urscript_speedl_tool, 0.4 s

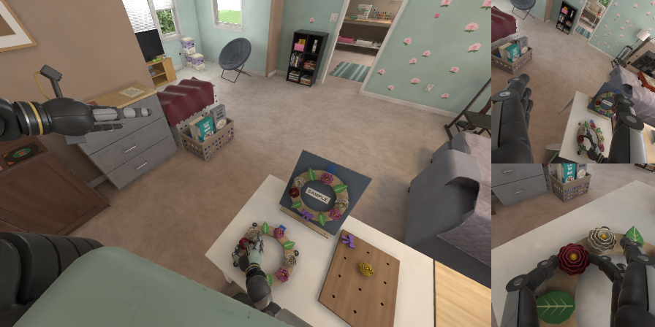R -2 824 262, -20 60 78, 94 -11 32, 41, tips 0 -30 144, 23 78 145, 0 29 146, -23 77 145. L -303 244 394, 50 43 76, 86 -34 -37, 126, tips 0 76 145, 23 -74 147, 0 -74 147, -23 -74 147. Base. Camera 861, 0 73 68, 100 0 0

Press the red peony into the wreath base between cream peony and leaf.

speedl(in_tool([-0.006, -0.002, 0.004, 0.00, 0.00, 0.00]), a=5) # right
rq_move(168) # right
set_thumb([0.000, -0.084, 0.032]) # right
set_index([0.000, 0.000, 0.000]) # right
set_middle([0.000, 0.124, 0.063]) # right
set_ring([0.000, 0.000, 0.000]) # right
speedl(in_tool([0.000, 0.000, 0.000, 0.00, 0.00, 0.00]), a=5) # left
rq_move(0) # left
set_thumb([0.000, 0.000, 0.000]) # left
set_index([0.000, 0.000, 0.000]) # left
set_middle([0.000, 0.000, 0.000]) # left
set_ring([0.000, 0.000, 0.000]) # left
set_base([0.000, 0.000, 0.000])
